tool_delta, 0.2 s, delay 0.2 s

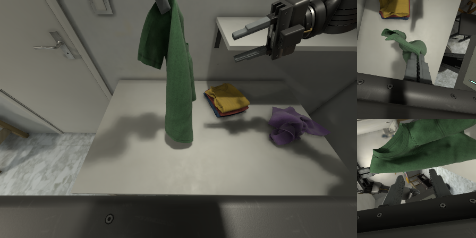R 153 159 338, -92 38 0, 38 92 0, 50. L -30 73 329, 42 91 2, 7 0 -100, 3. Base. Head 0 54. Camera 573, 0 81 58, 100 0 0

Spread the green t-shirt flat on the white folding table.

R496529477509502468500 L502493489503487493502 E500500
